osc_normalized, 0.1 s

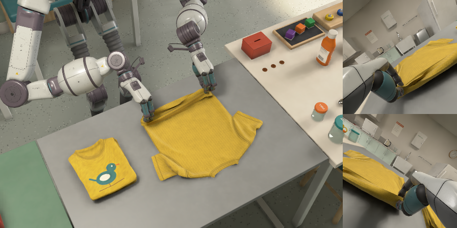R 619 -67 51, 35 -1 -94, 94 -3 35, 0, tips 22 51 152, 29 71 154, 5 69 153. L 625 225 51, 34 -1 -94, -94 3 -34, 0, tips 21 -50 152, 29 -70 154, 6 -68 153. Base. Camera 1600 -558 1432, -53 33 -78, 53 85 -1

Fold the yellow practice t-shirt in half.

[-0.007, -0.002, 0.000, 0.004, 0.019, 0.000, 1.00, -0.010, -0.048, 0.030, 0.005, 0.033, 0.018, 0.000, 0.012, 0.006, -0.006, -0.003, 0.000, -0.007, 0.012, 0.000, 1.00, -0.011, 0.043, 0.027, 0.001, -0.027, 0.014, -0.002, -0.015, 0.011, 0.000, 0.000, 0.000]
